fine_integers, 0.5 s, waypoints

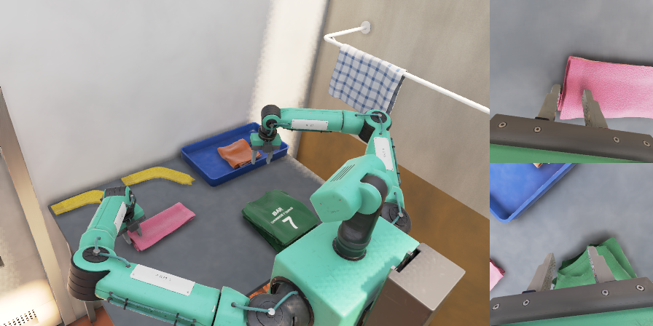R 616 -271 186, 9 0 -100, -50 -87 -5, 50. L 690 252 33, 0 -17 -99, 4 -98 17, 34. Base. Camera -193 639 1100, 56 -57 -61, -66 -75 9
61587,-27080,18618,-30100,8060,-1431,4991,69020,25240,3256,29686,655,5,3369,0,0,0

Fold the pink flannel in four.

61593,-27069,18619,-30099,8060,-1428,4991,69045,25237,1906,29685,654,15,3369,-15,21,0
